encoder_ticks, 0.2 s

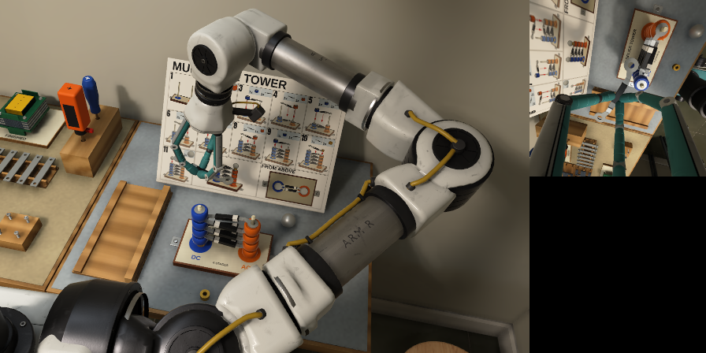R joints 120 51 -99 111 -72 85 79, 471 -121 202, 7 14 -99, -94 34 -2, 5, tips 0 -11 199, 5 6 197, -4 6 197. Torso joints 268. Base. Camera -137 -253 870, 68 0 -74, 10 -99 9
3418,2625,921,3311,1229,3017,2948,5,0,-11,199,5,6,197,-4,6,197,268,0,0,2048

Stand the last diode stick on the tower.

3420,2755,930,3415,1228,3035,2774,4,0,5,193,-7,-6,191,8,-7,191,267,0,0,2048
